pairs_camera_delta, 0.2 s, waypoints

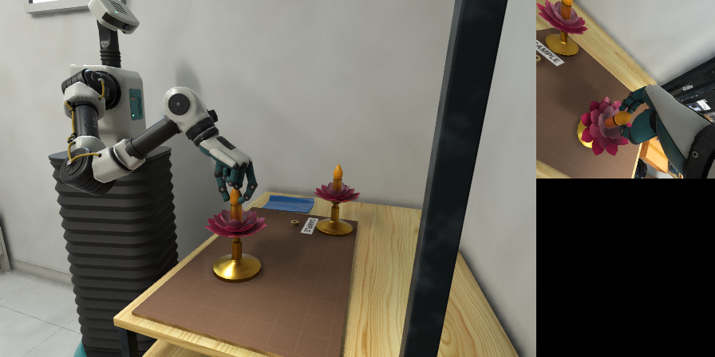R -74 39 668, -1 97 26, 98 7 -21, 21, tips 8 30 123, 25 67 125, 6 64 125, -10 42 56, -22 42 51. Base. Camera 407, 1 -97 -26

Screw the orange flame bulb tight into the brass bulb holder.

position x=+1 y=-5 z=+1 rotation rx=+0.1 ry=+0.0 rz=+0.0 grip=+15 thumb thumb_x=+3 thumb_y=-11 thumb_z=+0 index index_x=+0 index_y=+10 index_z=+0 middle middle_x=+0 middle_y=+10 middle_z=+0 ring ring_x=+0 ring_y=-1 ring_z=+2 little little_x=+0 little_y=-1 little_z=+1 | base forward=+0 left=+0 turn_left=+0.0
